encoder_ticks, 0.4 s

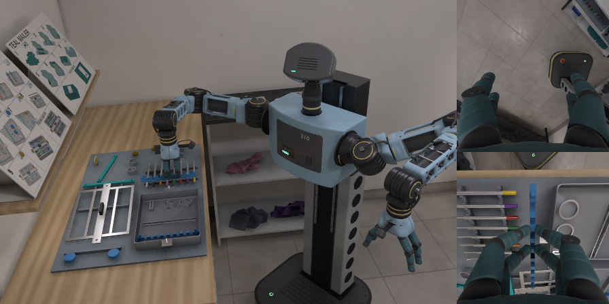R joints 92 76 -79 114 95 -102 -15, 415 -334 93, 0 -1 -100, 60 80 -1, 2, tips 19 -9 130, 19 9 131, -19 9 131, -19 -9 130. L joints 50 134 -47 132 117 -81 96, 252 440 111, 0 0 -100, 0 -100 0, 112, tips 19 66 131, 19 -66 131, -19 -66 131, -19 66 131. Torso joints 602. Base. Camera 1131 837 980, -55 -66 -51, -74 67 -6
3094,2910,1151,3340,3134,886,1883,2,19,-9,130,19,9,131,-19,9,131,-19,-9,130,2619,3572,1512,3552,3383,1130,3143,112,19,66,131,19,-66,131,-19,-66,131,-19,66,131,602,0,0,2048

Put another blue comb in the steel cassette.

3129,2643,1108,3169,3117,906,1979,0,19,8,121,19,-18,115,-19,-18,115,-19,16,115,2621,3574,1517,3549,3388,1123,3141,112,19,66,131,19,-66,131,-19,-66,131,-19,66,131,599,0,0,2048
